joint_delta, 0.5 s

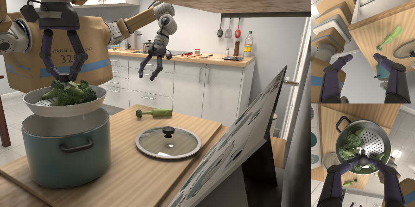R joints 147 19 -147 77 -73 57 -65, 437 -333 239, 0 1 -100, -97 -25 0, 21, tips 0 -19 145, 0 19 145. L joints 126 35 -114 110 -47 38 -19, 353 118 149, -14 -47 -87, 96 -29 0, 52, tips 0 35 146, 0 -34 147. Torso joints 455. Base. Camera 870 -644 341, -50 80 -32, 85 53 2

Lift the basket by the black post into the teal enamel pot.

R490506503477471492462485t500524489i500466482 L500500500500500500500501i500500500 B500500500
